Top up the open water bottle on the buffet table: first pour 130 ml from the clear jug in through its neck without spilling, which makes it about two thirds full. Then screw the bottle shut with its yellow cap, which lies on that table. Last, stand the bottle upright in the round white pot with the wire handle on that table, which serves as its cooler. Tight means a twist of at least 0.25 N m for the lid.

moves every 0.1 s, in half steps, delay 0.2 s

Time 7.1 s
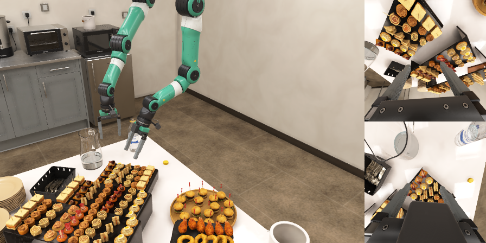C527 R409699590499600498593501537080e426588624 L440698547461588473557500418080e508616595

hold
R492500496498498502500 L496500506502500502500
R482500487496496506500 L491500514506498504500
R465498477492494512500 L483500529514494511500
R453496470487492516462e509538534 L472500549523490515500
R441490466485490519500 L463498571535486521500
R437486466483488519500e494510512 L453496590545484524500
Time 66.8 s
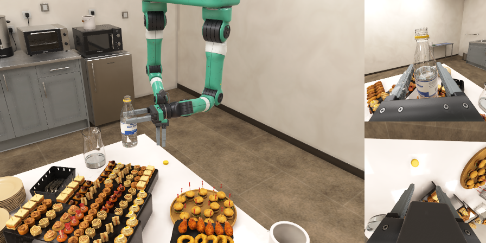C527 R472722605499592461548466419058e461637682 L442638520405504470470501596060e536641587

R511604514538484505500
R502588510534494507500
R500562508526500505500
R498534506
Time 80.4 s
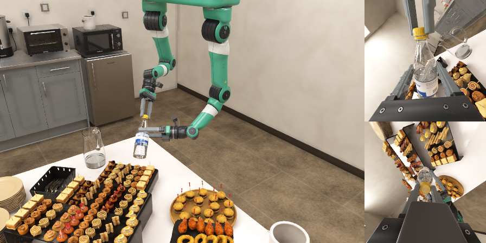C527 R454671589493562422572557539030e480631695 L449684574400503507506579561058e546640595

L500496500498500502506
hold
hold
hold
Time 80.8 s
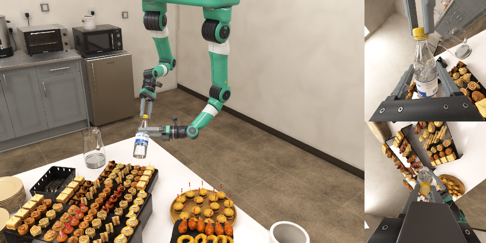C527 R454671589493562422574556537030e480631695 L449684574400503507507579561057e547640595

R500500498497516480500
R500500498495532460500
R500500498494544442500
R502500498492546440500 L500498498
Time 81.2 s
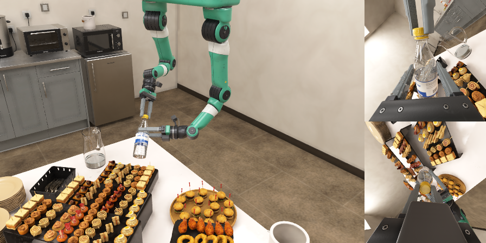C527 R454671589493562422575555536030e480631695 L449684574400503507507579561057e547640595

R502500498494536454500
R502500500497522472500
L500496498498498506506
hold
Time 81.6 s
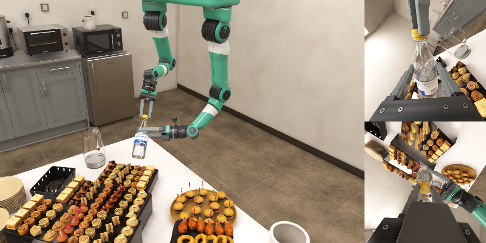C527 R454671589492561421595529513030e480631695 L449684574400504507508579561059e547640595

hold
hold
L498496496498498502500
hold
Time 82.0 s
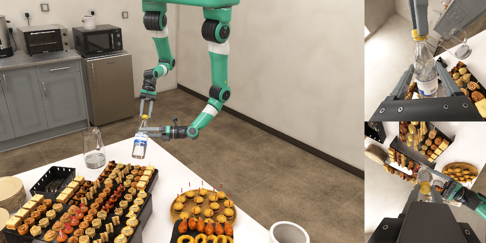C527 R454671589492561421596526511030e479631695 L449684574400503507506579561059e547640595

hold
hold
R502502502500502494500
R502502502499514478500
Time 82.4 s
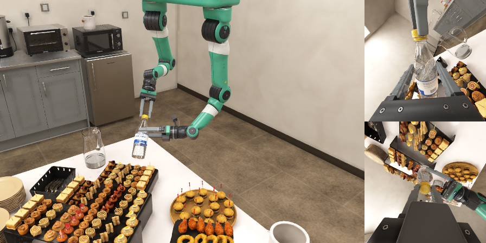C527 R454671589492561421596526511030e479631695 L449684574400503507506579561059e547640595

R502502502498530458500
R504500502496542442500
R502500502496544438500
R504502502498532454500 L498496498500498502506
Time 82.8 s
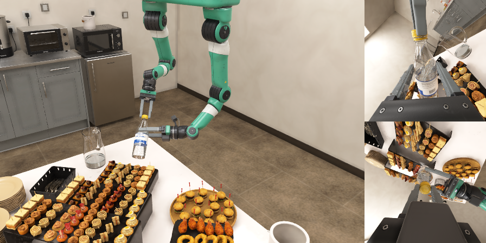C527 R454671589492560421598518504030e480631695 L449684574400503507507579561059e547640595

L498496496500498504500
R504500502501508486500
hold
hold
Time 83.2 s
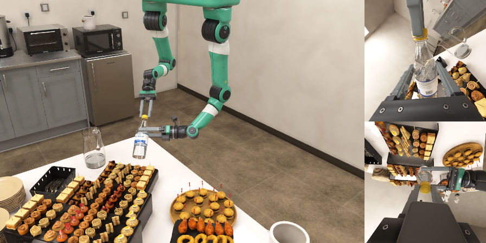C527 R454671589492561421599493485030e480631695 L449684574400504507507579561059e547640595

hold
hold
hold
hold
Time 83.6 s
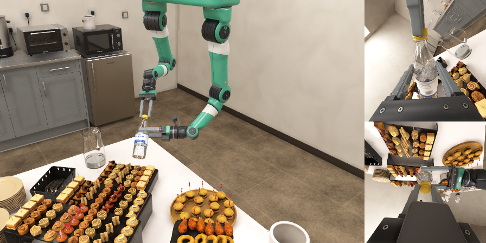C527 R454671589492561421598491484030e480631695 L449684574400503507507579561059e547640595

hold
R502500500502500498516
hold
hold
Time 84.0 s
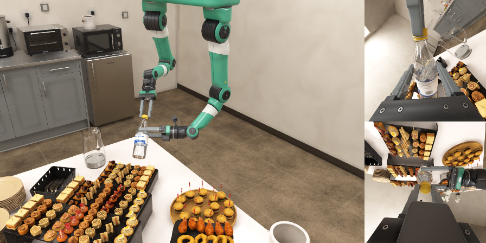C527 R454671589492561421598491484030e480631695 L449684574400503507506579561059e547640595

R502500500
hold
R500500500
R500500500499488514500
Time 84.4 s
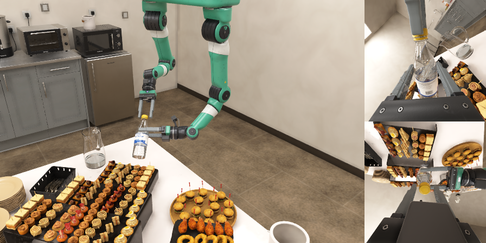C527 R455671589493562422598490483046e480631695 L449684574400502506505579561059e546640595

R500500500504466544500
R500500500507442574500
R500500500509428592500
R500500500508422600500
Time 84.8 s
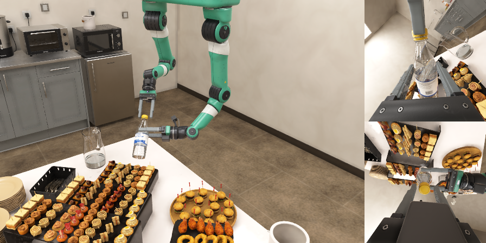C527 R455671589493561421600503493046e480631695 L449684574400502506505579561059e546640595

R500500500510420602500
R500500500510420602500
R500500500510420602500 L500498500
R500500500510420602500
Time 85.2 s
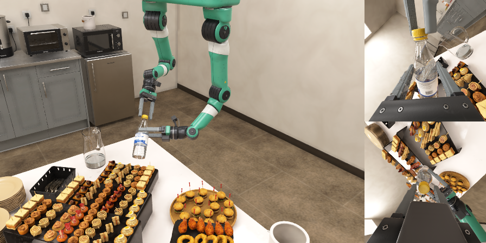C527 R455671589493561421577554535046e480631695 L449684574400502506505579561059e546640595

R500500500510420602500
R500500500509432588500
R500500498506456556500
R500500500503478528500
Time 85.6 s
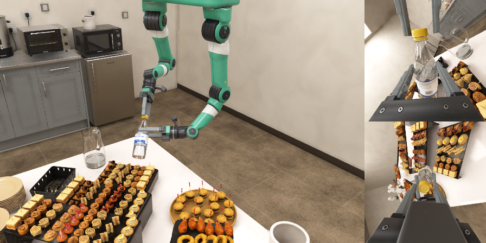C527 R455671589493561421515579560046e480631695 L449684574400502506505579561059e546640595

hold
hold
hold
R498500500500500500460
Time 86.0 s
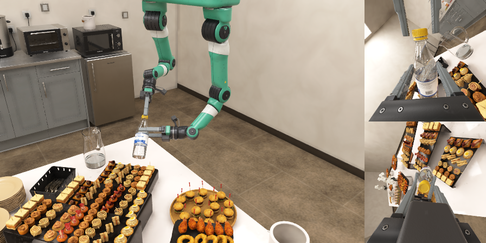C527 R455671589493561421492578562046e480631695 L449683574400502506505579561059e546640595

R498500498500500500460
R500500498500500500460
R500502500500500500467 L500498500500500500500
hold
